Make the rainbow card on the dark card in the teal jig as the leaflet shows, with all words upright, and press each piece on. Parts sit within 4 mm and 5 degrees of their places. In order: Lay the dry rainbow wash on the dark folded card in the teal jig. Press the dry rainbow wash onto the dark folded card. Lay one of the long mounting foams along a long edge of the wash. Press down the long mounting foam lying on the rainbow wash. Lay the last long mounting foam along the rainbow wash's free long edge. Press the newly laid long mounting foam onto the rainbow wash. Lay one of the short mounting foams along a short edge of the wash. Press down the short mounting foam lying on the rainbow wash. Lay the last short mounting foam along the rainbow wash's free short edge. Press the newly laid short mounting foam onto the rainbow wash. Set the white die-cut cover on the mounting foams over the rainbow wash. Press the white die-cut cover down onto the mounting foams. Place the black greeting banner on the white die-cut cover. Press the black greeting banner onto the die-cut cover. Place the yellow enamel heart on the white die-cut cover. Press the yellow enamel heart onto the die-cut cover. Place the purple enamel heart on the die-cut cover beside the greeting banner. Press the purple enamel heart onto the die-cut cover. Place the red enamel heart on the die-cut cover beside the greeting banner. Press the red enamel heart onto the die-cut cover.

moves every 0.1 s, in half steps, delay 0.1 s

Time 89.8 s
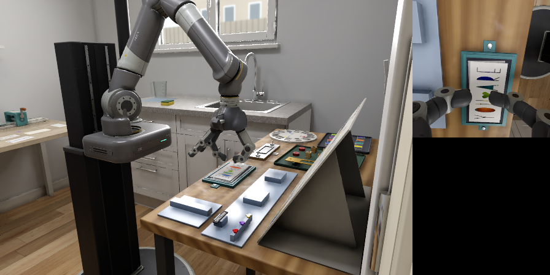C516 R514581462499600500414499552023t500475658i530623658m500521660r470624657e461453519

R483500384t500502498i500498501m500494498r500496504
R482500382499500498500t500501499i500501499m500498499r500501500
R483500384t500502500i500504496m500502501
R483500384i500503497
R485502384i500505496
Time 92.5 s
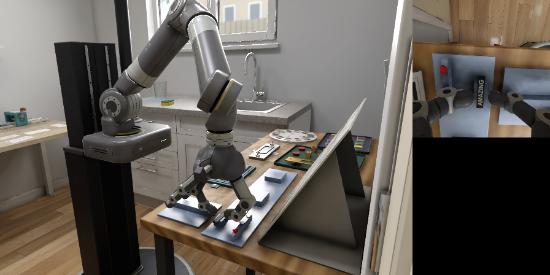C516 R505591400500600500414500552020t500477658i530625657m500520660r470623659e485472483

R500502500m500495500
Rt500504500m500495500
Rt500503500m500495500
Rt500503500m500495500
Rt500504500m500495500
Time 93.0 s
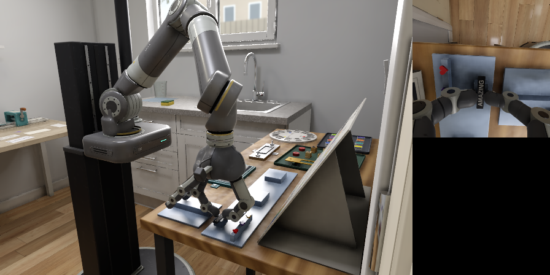C516 R505592400500600500414500552006t500483658i530625657m500512660r470622660e485472483

Rt500504500m500498500
Rt500501500m500500499
Rt500501499i500497502m500496498r500501499
Ri500494505r500499500
Ri500494505m500495498r500498501
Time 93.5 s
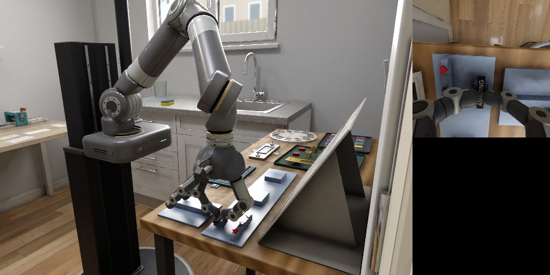C516 R505592400500600500414500552004t500485658i530622659m500511661r470620661e485472483

Ri500495504r500499501
R500502500i500495504m500496498
Ri500495504r500501499
hold
hold
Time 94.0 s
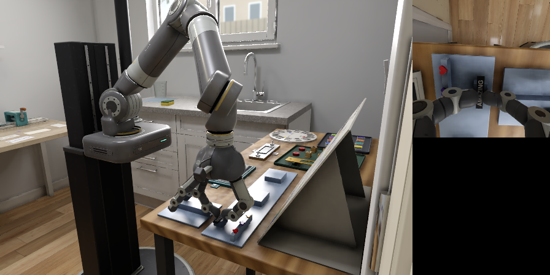C516 R505592400500600500414500552004t500484658i530615665m500511661r470619662e485472483

R500494500i500498501r500497502
R500484500r500496503
R500474506r500495503
R501470516
R502478537
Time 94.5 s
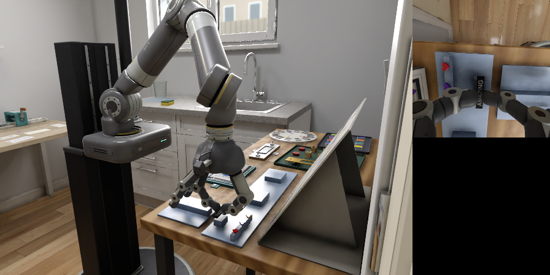C516 R505587402500600500414500552004t500484659i530613666m500511661r470614665e483469485

R503488560
R506496586
R505498605
R506500613
R506500613
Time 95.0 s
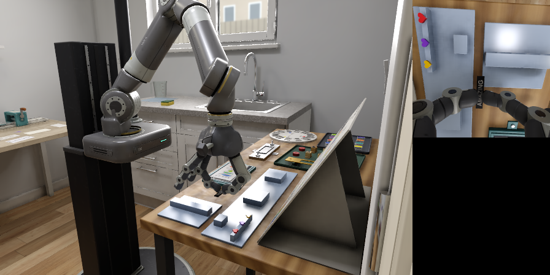C516 R506585426501600499414501552004t500484659i530613666m500511661r470613665e475460502

R508500612
R506500615e449472552
R506500613
R505500611
R507500610
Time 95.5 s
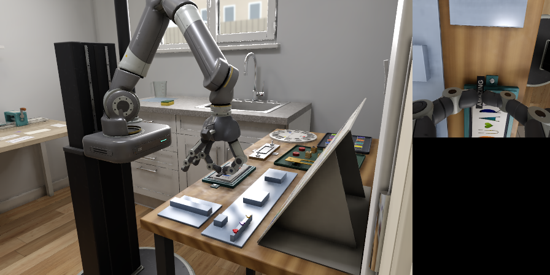C516 R508585458500600499414501552004t500484659i530613666m500511661r470613665e461452517

R506502607
R505508588
R505516567
R503526539
R501530518
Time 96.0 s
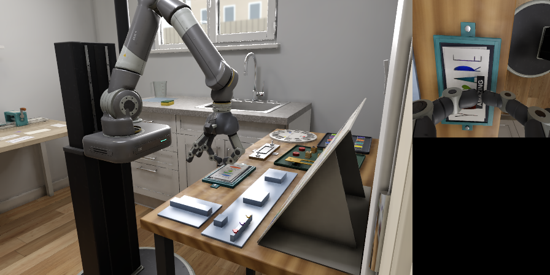C516 R510589480500600499414500552004t500484659i530613666m500511661r470613665e455451525

R500524506
R500516500
R499510498
R500506500
hold
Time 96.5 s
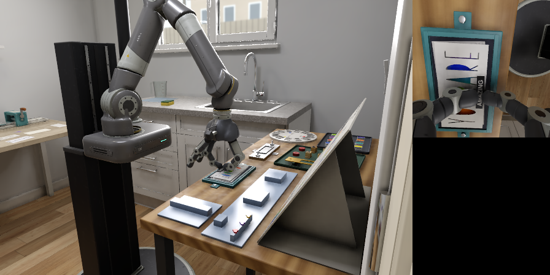C516 R510593481500600500414500552004t500484658i530613666m500511661r470613665e459453526

hold
R500498500t500501499m500499499
R500496500t500501500m500499500
R500494500t500498500m500502500
R501492498t500497500m500503500
R507494494499500498500t500495500i500501500m500506500r500501500
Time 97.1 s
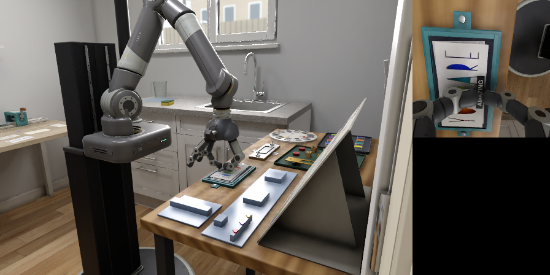C516 R510592481500600500414500552005t500483658i530613666m500511661r470613665e458453526

R514498492497500497500t500498500i500506496r500506496
R516500491496500495500i500508494r500508494
R512502492496500495500i500508493r500508494
R505506494i500507495m500501499r500506495
R501510498
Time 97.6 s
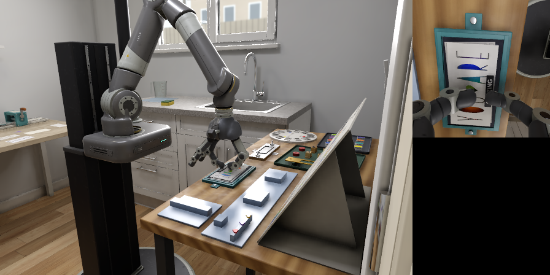C516 R513592478503600497414504552013t500481658i530621660m500517661r470623659e459453526

R500510500
R500510500r500503497
R500510500m500501502
R502512499t500500499
Rm500501504
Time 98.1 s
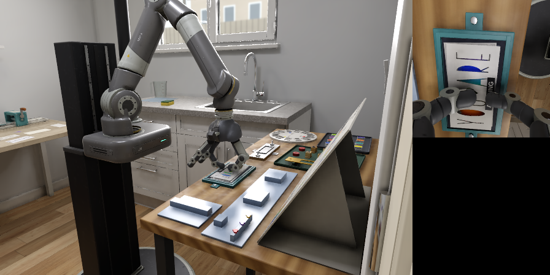C516 R513594478503600498414504552012t500481658i530624657m500516657r470622660e460454526

Rm500502505
Rm500502506r500504496
R502510499m500503507
R502508499
R502494499m500504508
R501476498m500505508
R500452492
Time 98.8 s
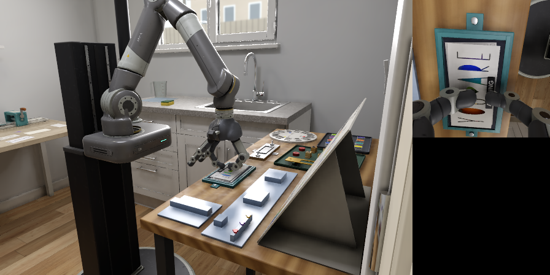C516 R513591478503600498414504552014t500481657i530624657m500518664r470622660e458453526

R501438483m500500498
R507454458i500501499m500498496e495496497
R510478433501500502500m500498496e537514500
R512494413501500504500e569530501
R510500399503502503500e580536489
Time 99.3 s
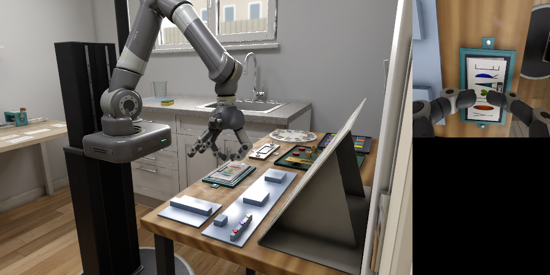C516 R515581464502600498414503551013t500481657i530625657m500517661r470622660e460453525

R511500395m500500499e575534466
R510500393501500502500
R510500391501500502500
R513500386501500502500
R514500383501500502500
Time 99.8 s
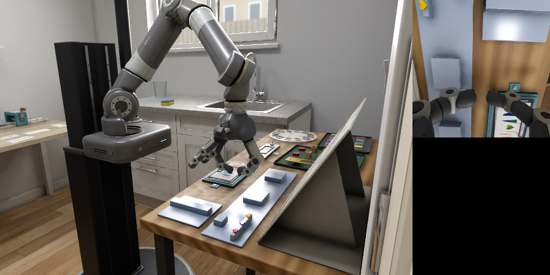C516 R518581434499600500415499552013t500481657i530625657m500517660r470622660e480463510

R512502382501502502500
R511504388501502502500
R510508399
R508510421500500500500
R506506448
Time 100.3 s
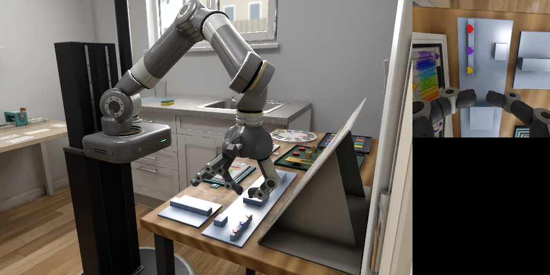C516 R521583405497600502415496552013t500481657i530625657m500517660r470622660e491476489

R503502474
R500500492
R502500499
hold
hold
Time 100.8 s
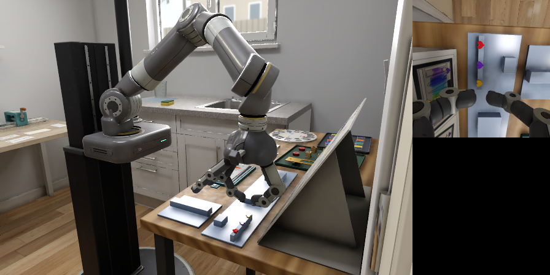C516 R521583401497600502415497552013t500481657i530625657m500517660r470622660e492478486

R498506501t500496500m500503500
R500514500
R499524498500498500500m500503500
R499530498
R500528500
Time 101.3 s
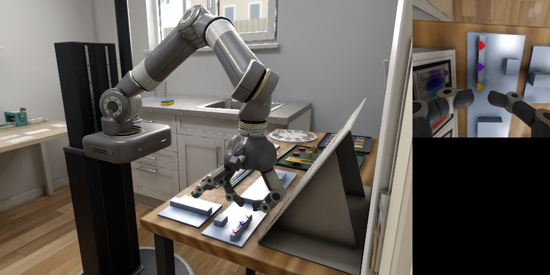C516 R521588401497600502414497552020t500477658i530625657m500520660r470622660e493480485

R500520500
R499512498
hold
hold
R501500502
hold
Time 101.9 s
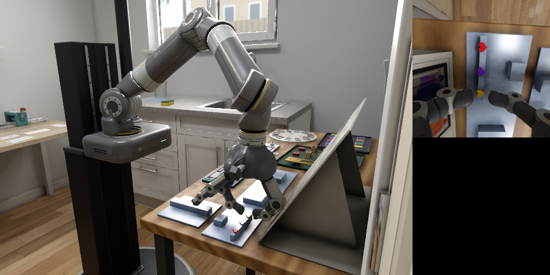C516 R521591401497600501414497552020t500477658i530625657m500520660r470622660e494481485

hold
Rt500505500m500496500r500503497
Rt500506500m500495500
Rm500495500
Rt500504500m500495500
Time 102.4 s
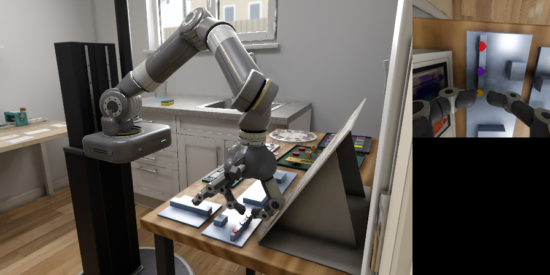C516 R521591401497600501414497552012t500482658i530625657m500516660r470621660e494481485

Rt500503500m500495500
Rt500503500m500495500
Rt500503500m500495500
Rt500504500m500499500
Rt500500499i500499501m500498499
Ri500496504m500497498r500502498
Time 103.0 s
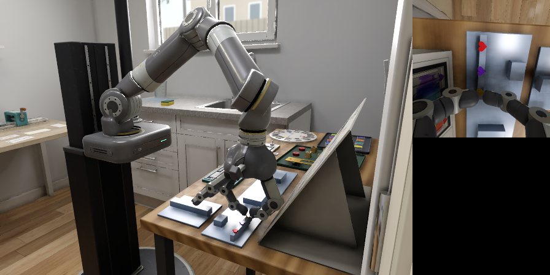C516 R521591401497600501414497552004t500485658i530625657m500512661r470621661e494481485

Ri500494505r500500499
hold
Rr500501499
R500500500i500497503m500498499
Ri500497502
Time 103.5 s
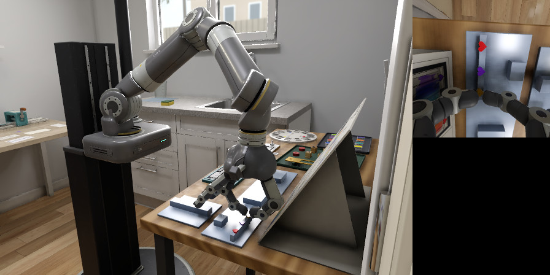C516 R521591401497600501414497552005t500484658i530619662m500511660r470616664e494481485

Rt500501500m500498499
Ri500499500r500503497
Ri500499500
R500494500
R500486500
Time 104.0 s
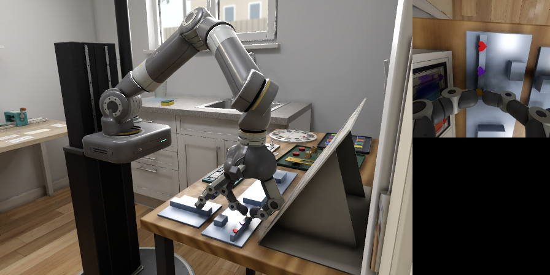C516 R521591401497600501414497552005t500484658i530615664m500511660r470614666e494481485

R500476506
R499470517
R500478542
R501490566
R502498591
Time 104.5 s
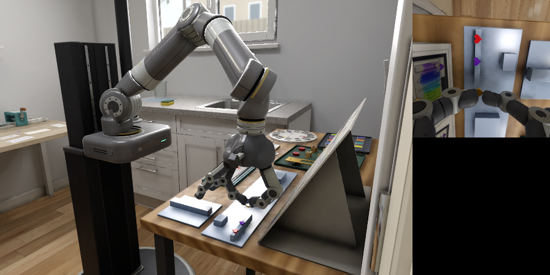C516 R521586408498600501414497552005t500483658i530615664m500511660r470614666e491475493

R500498608500500500500
R501498616499500498500
R499500619
R499500619500500500500
R501500616
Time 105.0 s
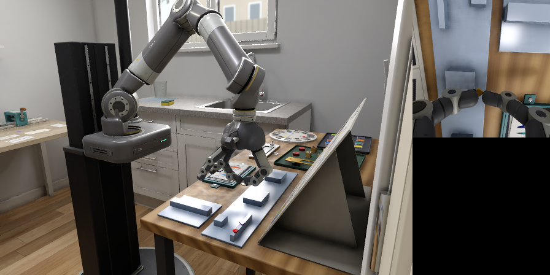C516 R521585439499600500415499552005t500483658i530615664m500511660r470614666e481464515

R500500615500500500500
R501500610
R501506598
R499514575500498500500
R499524546
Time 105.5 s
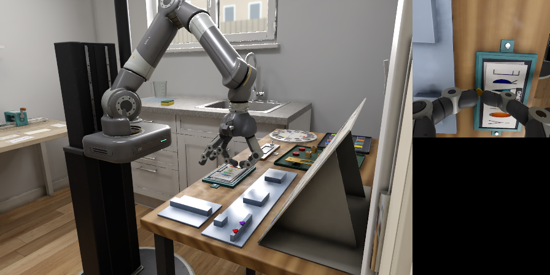C516 R522586468500600500414500552005t500483658i530615664m500511660r470614666e469460531

R500530523
R502526508
R501518502
R498510501
R498506501
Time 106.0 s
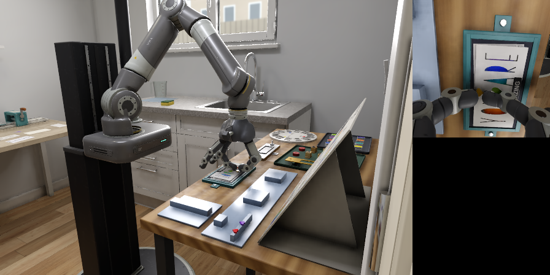C516 R522593473500600500414500551005t500483658i530615664m500511660r470614666e472462532

hold
hold
R499498498r500505496
R499496498m500499500r500502499
R500494500t500499500m500501500r500501500
R502492499t500497500m500502500
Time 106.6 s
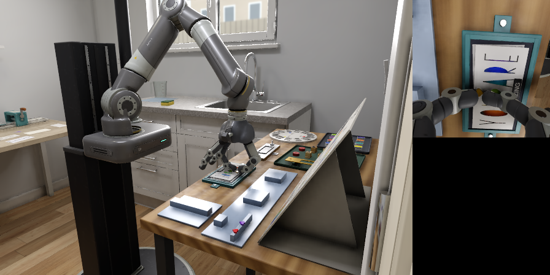C516 R521593473500600500414500551005t500484658i530615664m500511660r470615665e472462532

R509494495499500498500t500496500m500504500r500499501
R514496492497500497500t500498500i500504497m500505500r500504497
R514500490496500495500i500507495r500507494
R512502492496500495500r500507494
R507506494i500505496r500505495
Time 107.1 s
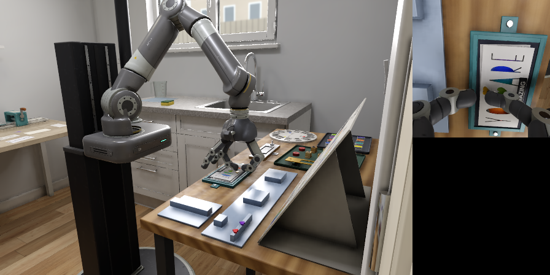C516 R524592471503600498414503551012t500481658i530619661m500516660r470617663e472462532

R501510498i500504497r500505496
R500510500r500508493
R500510500
R500512500r500504496
R502512499m500502503
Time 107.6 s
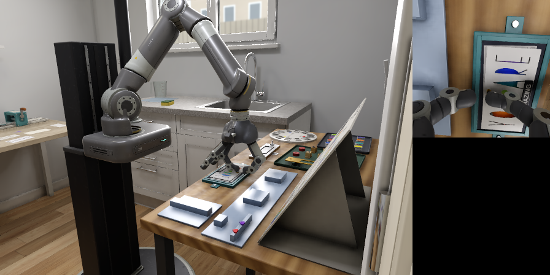C516 R525593471503600497414504551012t500481658i530624657m500516658r470623658e473463532

Rr500501499
Rm500503505r500504496
R502510499
Rm500503506r500504496
R502508499m500504507r500504496
R502494499
R501476498m500505507
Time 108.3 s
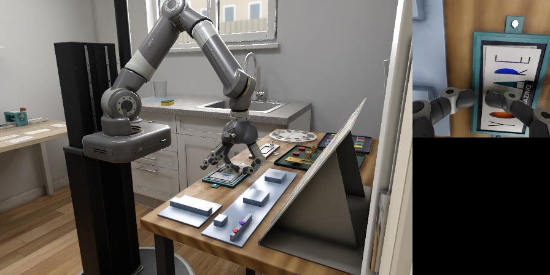C516 R525593471503600498414504551012t500481658i530624657m500515659r470621660e473462532

R500454492e468476491
R497438482m500500499r500503497e464472485
R496454457502502499500m500498497
R495480433502502501500m500497496
R491496405501500504500r500503497
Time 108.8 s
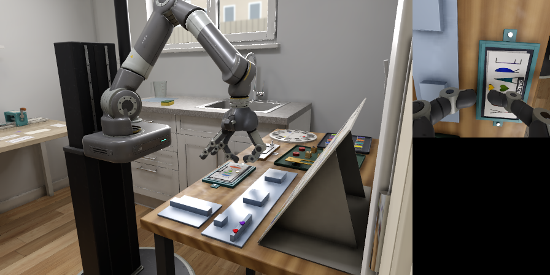C516 R524582464504600498415504552014t500481658i530624657m500518662r470621661e469458527

R488500389501500504500
R489500382502502501500
R486500381502502501500r500503497
R486500381501502504500
R488500381r500503497
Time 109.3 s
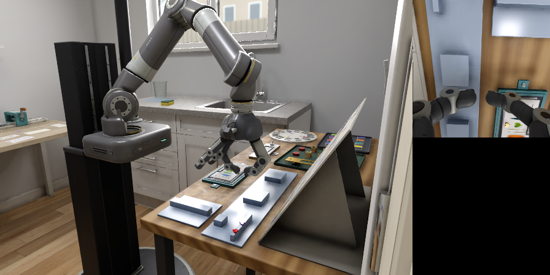C516 R521581433500600500415500553013t500481658i530624657m500517660r470619662e483466508

R489502382501502502500r500503497
R487502385501502502500r500503497
R490506393r500503497
R490508407500502500500r500504496
R492508436
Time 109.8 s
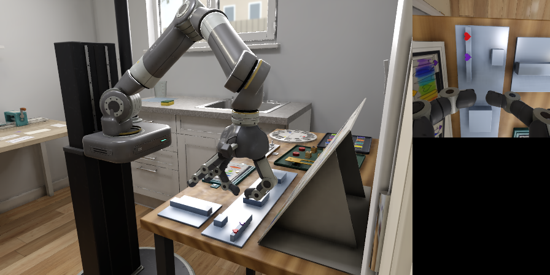C516 R517582401497600502416497554013t500481658i530624657m500517660r470616665e491477485

R495506462500500500500r500506495
R499502484
hold
Rr500505496
Rr500505496
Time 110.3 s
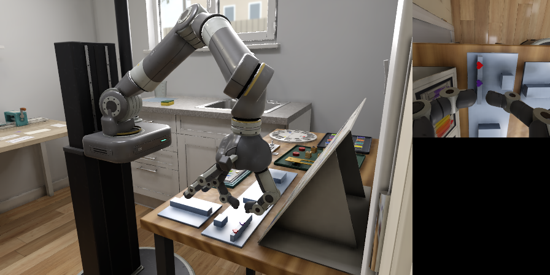C516 R517583394497600502416496554013t500481658i530624657m500517660r470618663e492479481

Rt500497500m500504500r500505496
R500506500r500505496
R500514500500498500500t500497500
R500524500500496500500
R499530498500496500500
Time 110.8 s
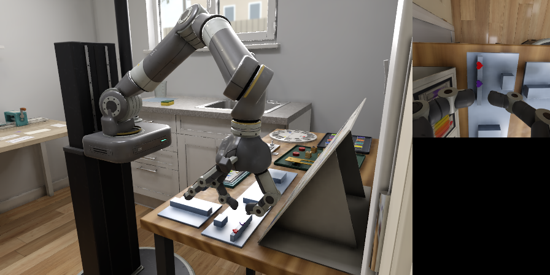C516 R517586394497600502415496553019t500478658i530624657m500520660r470623658e492481480

R499528498r500502498
R500520500498498501500
R500510500
R501504502r500503497
R500502500
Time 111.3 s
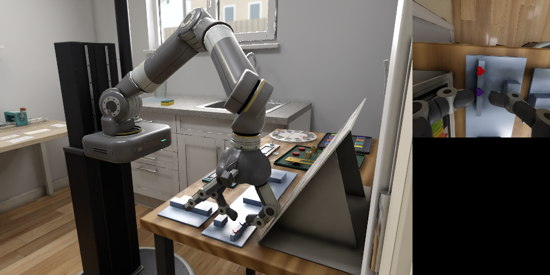C516 R517591393497600501414496551020t500477658i530624657m500521660r470623659e494482479

hold
hold
R500500500t500505500m500495500r500502498
hold
Rt500505500m500495500
Rt500504500m500495500
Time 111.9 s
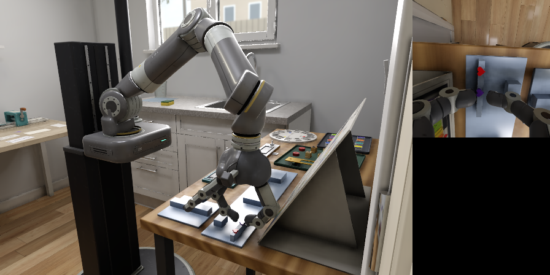C516 R517591393497600501414496551012t500481658i530624657m500516660r470622660e494483479

Rt500503500m500495500
Rt500503500m500495500
Rt500504500m500495500
Rt500499500m500495500
Rt500501498i500499501m500498498r500502498
R500502500t500501498i500496504r500500499
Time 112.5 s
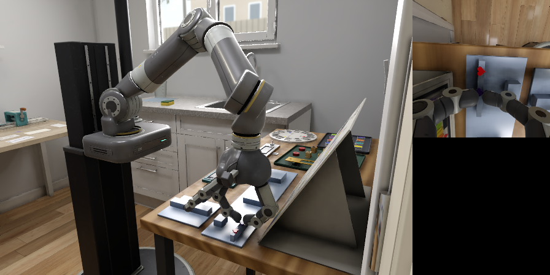C516 R516591393497600501414496551004t500484659i530624657m500511661r470622660e494482479

Ri500495504r500499500
Rt500501499
Ri500497502m500498499r500502498
Ri500496503
hold
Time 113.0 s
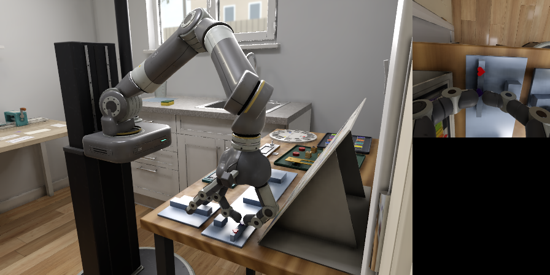C516 R517592393497600501414496551005t500484658i530619662m500511660r470615665e494483479

hold
R500492500
R499484502
R498474509
R495472520
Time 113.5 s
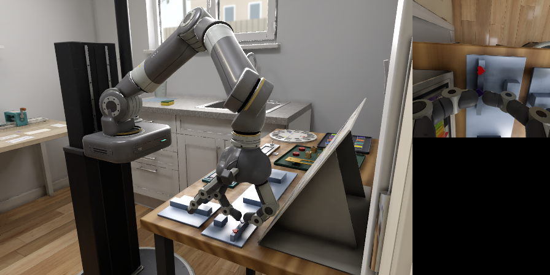C516 R516589394497600501414497551005t500484658i530616664m500511660r470615665e493481481

R490478545
R486490573499500498500
R483496599
R479498612
R478500619500500500500
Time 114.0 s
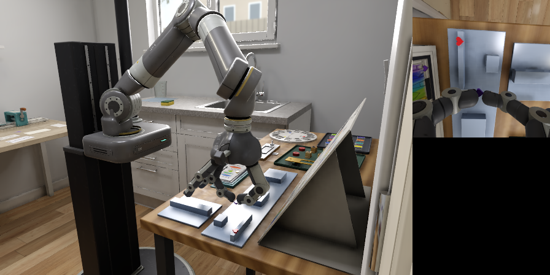C516 R513585413498600501414498551005t500484658i530616664m500511660r470615665e486469498

R478500619
R478498617500500500500
R479500614e435460563
R480500610e429460548
R480500604500500500500e425462536
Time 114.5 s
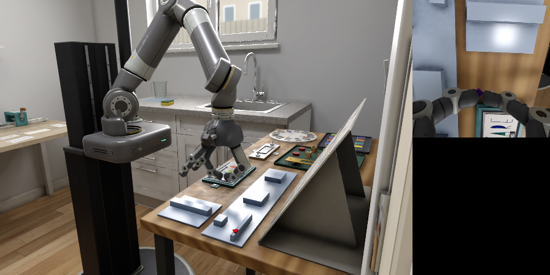C516 R507585446500600500414500552005t500484658i530616664m500511660r470615665e468456517

R482502597e431468526
R484508588
R489518564
R494530535e508508521
R496530516e523514514
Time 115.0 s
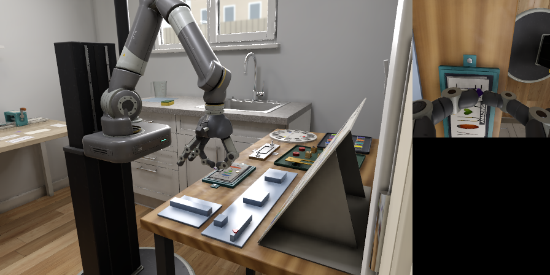C516 R503588468500600499414500552005t500484658i530616664m500511660r470615665e457452524

R499522504
R500514500
R500508500
R500504500
hold
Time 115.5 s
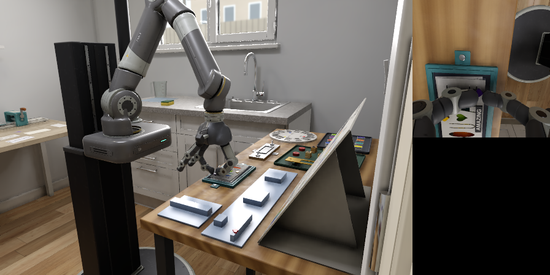C516 R503593470500600500414500552005t500484658i530616664m500511660r470615665e461454524

hold
Rr500505496
R500498500m500499500r500502498
R500496500t500499500m500501500r500501500
R500492500t500498500m500502500
R502490499499500498500t500497500m500503500r500501499
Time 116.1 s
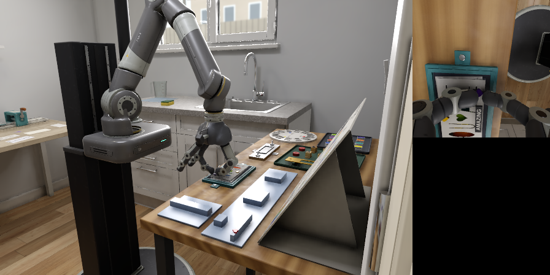C516 R503593469500600500414500552005t500483658i530616664m500512660r470615666e460453524

R507494496499500496500i500504497m500505500r500505496
R514498490497500497500i500506495r500507495
R516500489497500497500i500507494r500507494
R512502492498500494500i500505496r500505496
R507506496499500496500i500504497r500504497
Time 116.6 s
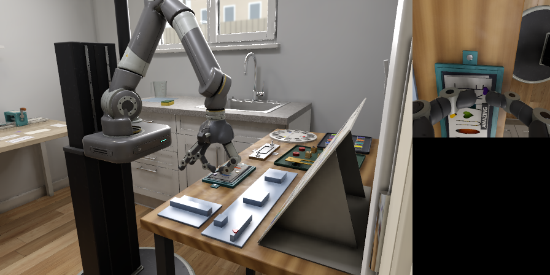C516 R506592468503600498414503552013t500481658i530622659m500517660r470621661e460453524

R502508499
R500510500
R500510500
R500510500m500501502
R502512499
